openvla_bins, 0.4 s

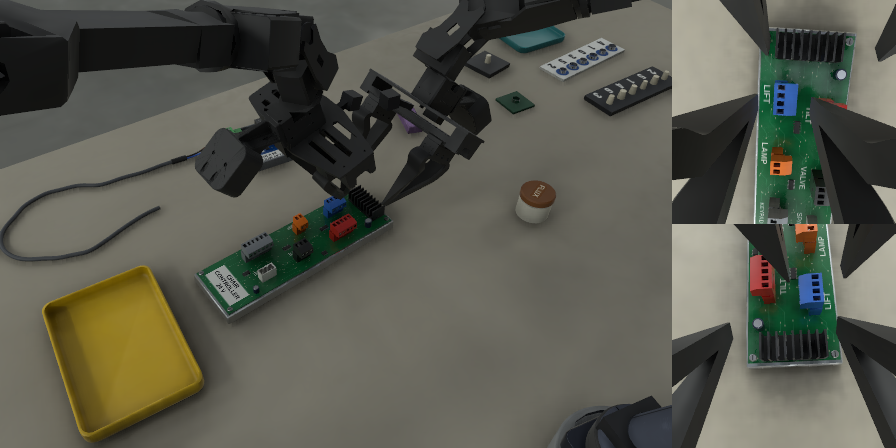R 42 -47 669, -51 82 26, -62 -56 55, 58. L -6 -43 654, 19 54 82, 62 59 -53, 29. Camera 506, 1 -69 -72

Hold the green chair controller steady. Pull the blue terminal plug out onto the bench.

128 130 129 128 128 127 224 128 129 129 127 127 129 112
